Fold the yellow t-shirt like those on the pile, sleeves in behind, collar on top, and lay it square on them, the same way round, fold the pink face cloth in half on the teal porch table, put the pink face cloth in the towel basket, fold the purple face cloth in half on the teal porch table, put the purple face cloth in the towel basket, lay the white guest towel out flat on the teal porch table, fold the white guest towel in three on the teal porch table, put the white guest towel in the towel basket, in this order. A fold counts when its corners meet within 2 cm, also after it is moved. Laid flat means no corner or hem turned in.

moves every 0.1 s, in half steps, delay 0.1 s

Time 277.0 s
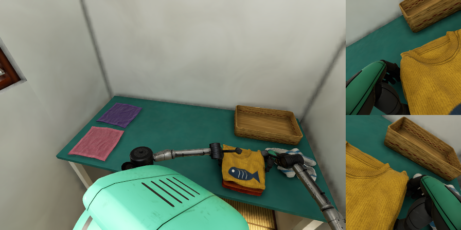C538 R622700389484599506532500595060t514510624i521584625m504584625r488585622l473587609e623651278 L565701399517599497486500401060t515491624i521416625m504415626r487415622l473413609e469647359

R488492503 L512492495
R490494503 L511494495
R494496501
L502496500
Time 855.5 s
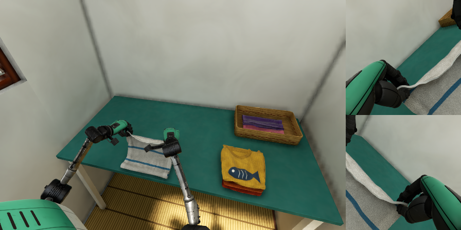C538 R494666405498591542496458591000t515539624i522554626m504554625r487548622l472551609e520682298 L439666419523591535451542424000t515460623i521446625m504447625r488452622l472450610e364689349

R494476479 L494478477502500500500
R494478479502500500500 L494476479504502498500
R493478483504500500500 L494478481
R497482488504500500500 L495482484502500498500
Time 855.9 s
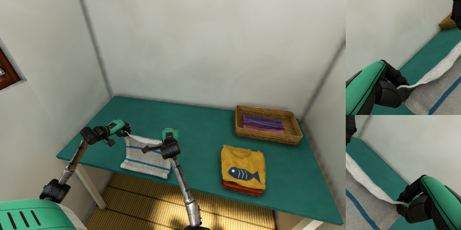C538 R493661401498590544496456590000t515539624i522554626m504554625r487548622l472551609e521681297 L438661414524590537450543425000t515460623i521446625m504447625r488452622l472450610e362688349

R502488502 L499488494502500498500
R505496512502500500500 L500494502502500498500
R503498516 L499498506
R503498512 L500500504
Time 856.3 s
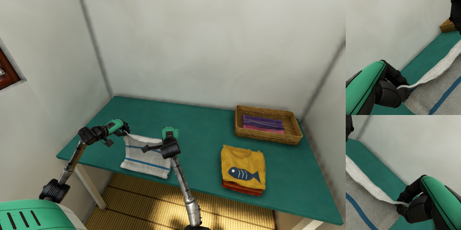C538 R493660402498589545496455589000t515539624i522554626m504554625r487548622l472551609e521680298 L438659414525589538451545425000t515460623i521446625m504447625r488452622l472450610e362688349

R501498506
hold
hold
R502502502 L502502502
R501504506 L501506506
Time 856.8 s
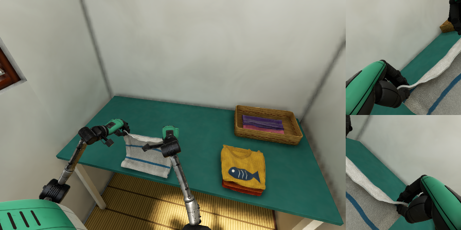C538 R494660403498589545496455589000t515539624i522554626m504554625r487548622l472551609e521680298 L438660415525589538451545426000t515460623i521446625m504447625r488452622l472450610e362688349

R503510510498500500500 L503510510498500502500
R505512512 L503512512
R505516514498500500500 L505516516498500502500
R504518518496500500500 L506520519
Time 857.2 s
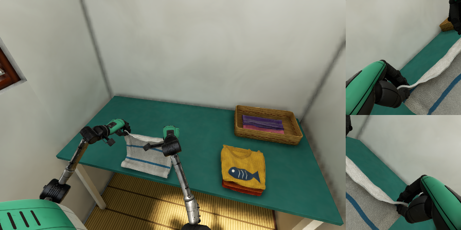C538 R494663406498590544496456590000t515539624i522554626m504554625r487548622l472551609e520680299 L439663418524590537450544425000t515460623i521446625m504447625r488452622l472450610e363688349

R506520521 L506520521498500502500
R506518521498500500500 L506520521
R506520519 L506520521498500502500
R506518519498500500500 L506520519
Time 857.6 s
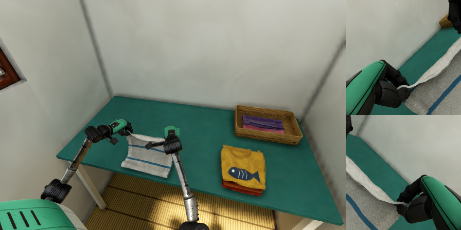C538 R496667411498591542496458591000t515539624i522554626m504554625r487548622l472551609e518680301 L440667422523591535450542424000t515460623i521446625m504447625r488452622l472450610e365688349

R506520519496500500500 L506520519498500500500
R504518520 L504520520498500502500
R504518518498500498500 L504518518498500502500
R505514514 L505512514
